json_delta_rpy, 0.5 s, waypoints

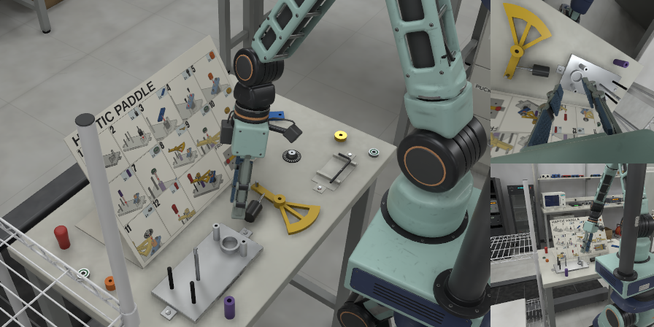R 360 84 107, -1 28 -96, -55 80 24, 46. Base. Camera -88 796 1008, 38 -62 -69, -86 -52 0

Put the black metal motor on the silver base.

{"arm": {"position": {"x": 4.0, "y": -41.8, "z": -8.7}, "rotation": {"roll": 12.9, "pitch": -15.6, "yaw": 28.0}}, "base": {"forward": -0.1, "left": 0.0, "turn_left": 0.0}}
